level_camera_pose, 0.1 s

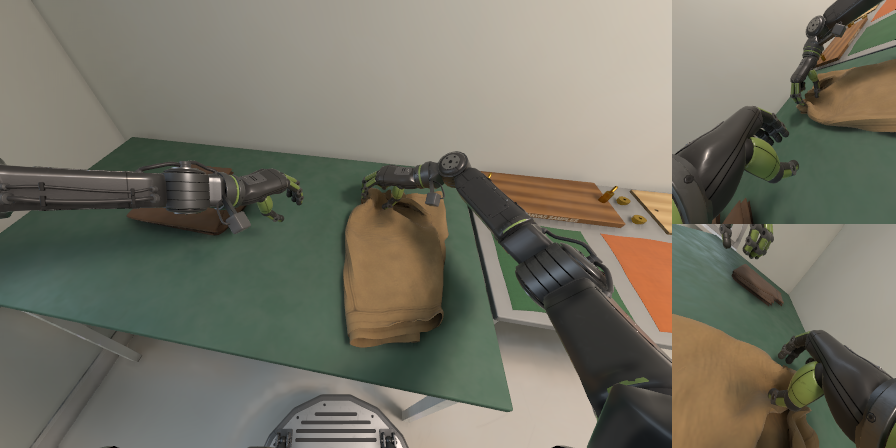R 112 498 539, -34 93 15, -85 -37 37, 49, tips 15 13 124, 24 78 125, 6 78 125, -10 40 66, -22 39 60. L -109 413 417, 24 94 25, -66 35 -66, 39, tips 15 -20 125, 21 -75 125, 4 -74 126, -13 -74 121, -28 -77 109. Base. Head 0 48. Camera 1309, 0 75 67, 100 0 0
R528624385466593515415463537049t500500500i500500500m500500500r500500500l500500500 L473603354524594525434535434039t500500500i500500500m500500500r500500500l500500500 B500500500 E500500

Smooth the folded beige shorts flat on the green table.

R530619384467593517416463541047t500502500 L473603354524594525434535434040t500501499r500501501l501501500
